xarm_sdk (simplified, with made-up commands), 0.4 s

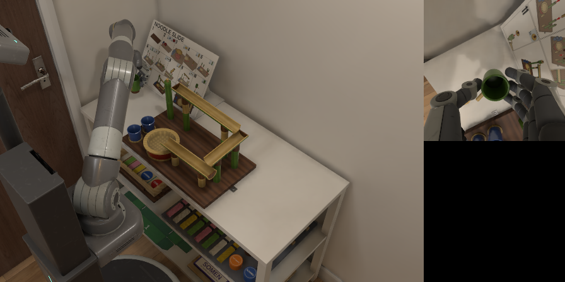R 594 538 121, 13 12 -98, 87 -49 6, 50, tips 0 -37 176, 30 30 178, 0 37 179, -30 31 178. Base. Camera -287 -853 1371, 49 50 -71, 71 -70 0
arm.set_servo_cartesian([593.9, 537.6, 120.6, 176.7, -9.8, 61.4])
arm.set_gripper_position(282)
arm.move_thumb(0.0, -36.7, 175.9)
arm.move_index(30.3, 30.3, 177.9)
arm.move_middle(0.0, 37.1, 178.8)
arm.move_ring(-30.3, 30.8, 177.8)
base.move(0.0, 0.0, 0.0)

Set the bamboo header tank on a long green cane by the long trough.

arm.set_servo_cartesian([598.4, 485.5, 175.4, 176.6, -9.7, 76.7])
arm.set_gripper_position(198)
arm.move_thumb(0.0, -30.2, 174.9)
arm.move_index(30.3, 29.2, 177.9)
arm.move_middle(0.0, 28.0, 176.7)
arm.move_ring(-30.3, 30.5, 178.1)
base.move(0.1, 0.0, 0.0)
